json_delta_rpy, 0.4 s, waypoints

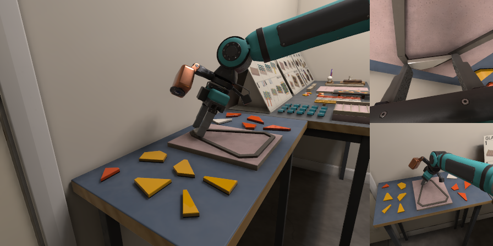R 675 445 36, 24 39 -89, -86 51 -1, 64. Camera 229 828 229, 77 -57 -29, -61 -79 -4

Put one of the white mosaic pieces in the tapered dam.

{"arm": {"position": {"x": 0.2, "y": 0.1, "z": 0.2}, "grip": 0.71}}
